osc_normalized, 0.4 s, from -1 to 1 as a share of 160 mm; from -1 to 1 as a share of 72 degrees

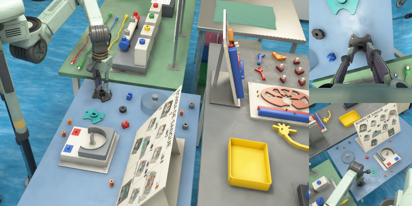R 464 -171 65, -1 0 -100, -52 85 0, 32. Base. Camera 41 -1254 975, 41 63 -66, 86 -50 6

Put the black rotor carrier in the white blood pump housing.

[-0.004, 0.001, -0.161, 0.000, 0.000, 0.000, 0.47, 0.000, 0.000, 0.000]
